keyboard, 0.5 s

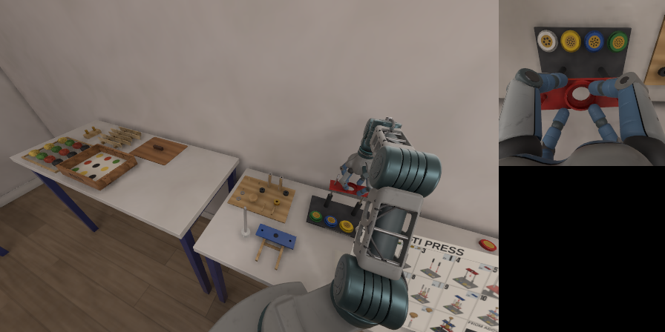R 431 573 556, 1 100 -1, -38 1 92, 53, tips 0 -43 157, 27 0 153, 0 29 153, -45 0 157. Base. Camera 762, 0 64 77, 100 0 0

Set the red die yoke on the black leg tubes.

> f58 x15 index 3 0 2 middle 0 2 2
